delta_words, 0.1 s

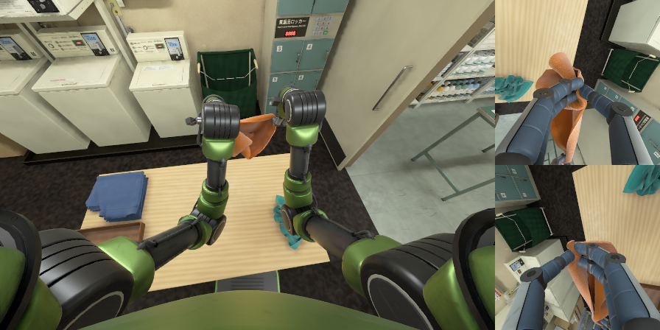R 111 444 478, -9 91 41, -1 41 -91, 0, tips 0 -12 145, 12 3 146, -12 4 146. L -97 445 433, -9 91 41, -28 -42 86, 0, tips 0 10 145, 12 0 146, -12 -5 147. Base. Head 0 57. Camera 1830, 1 85 53, 100 -1 0

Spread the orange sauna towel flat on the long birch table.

R right 9 down 1 away 1 tipaway 0t500521489i500484492m500483492 L right 8 up 1 away 1 tipaway 0t500478488i500517490m500518490 B464543527
